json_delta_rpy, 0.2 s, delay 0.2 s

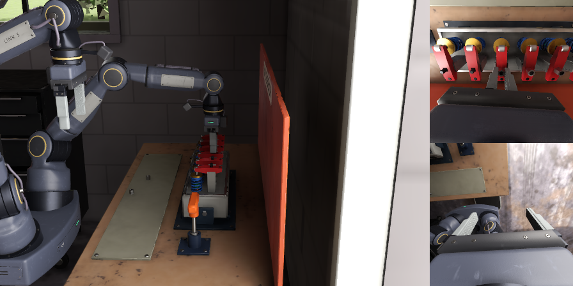R 309 -275 437, 0 0 -100, 0 -100 0, 110. L 605 237 187, 0 0 -100, 9 100 0, 14. Base. Camera 672 -1368 738, -4 95 -32, 100 4 -1

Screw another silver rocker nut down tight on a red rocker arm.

{"left": {"rotation": {"roll": 0.0, "pitch": 0.0, "yaw": -20.4}, "grip": 0.00}}
